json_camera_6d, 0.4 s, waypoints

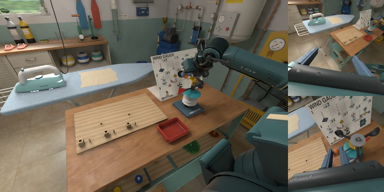R 206 -108 617, -13 20 97, 98 -11 16, 21. L -514 133 58, 18 -5 98, 96 23 -17, 110. Base. Head -35 36. Camera 533, 0 -81 -58
{"right": {"position": [0.206, -0.108, 0.617], "rotation": [-0.138, -0.973, 0.184, 0.982, -0.110, 0.155], "gripper": 0.021}, "left": {"position": [-0.514, 0.133, 0.058], "rotation": [0.217, -0.972, -0.089, 0.958, 0.230, -0.169], "gripper": 0.110}, "base": [0.000, 0.000, 0.000], "head": [-0.609, 0.623]}

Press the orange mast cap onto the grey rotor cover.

{"right": {"position": [0.233, -0.133, 0.611], "rotation": [-0.100, -0.977, 0.189, 0.990, -0.080, 0.113], "gripper": 0.000}, "left": {"position": [-0.514, 0.133, 0.058], "rotation": [0.218, -0.972, -0.089, 0.958, 0.230, -0.169], "gripper": 0.110}, "base": [0.000, 0.000, 0.000], "head": [-0.609, 0.623]}
